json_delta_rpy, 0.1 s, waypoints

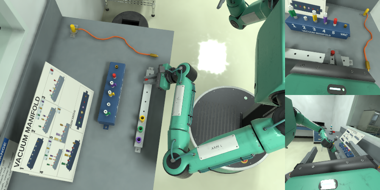R 370 -247 334, 28 96 -7, 91 -24 33, 110. L 569 32 62, 79 1 -61, 1 -100 -1, 13. Base. Camera 505 548 1217, 6 -36 -93, -99 -16 0

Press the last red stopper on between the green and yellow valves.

{"right": {"position": {"x": 0.1, "y": 0.6, "z": 0.0}, "rotation": {"roll": -0.1, "pitch": 0.0, "yaw": 0.0}}, "left": {"position": {"x": 18.2, "y": 16.1, "z": 17.0}, "rotation": {"roll": -0.1, "pitch": -0.1, "yaw": 0.0}, "grip": 0.00}, "base": {"forward": -0.7, "left": 0.0, "turn_left": 0.0}}
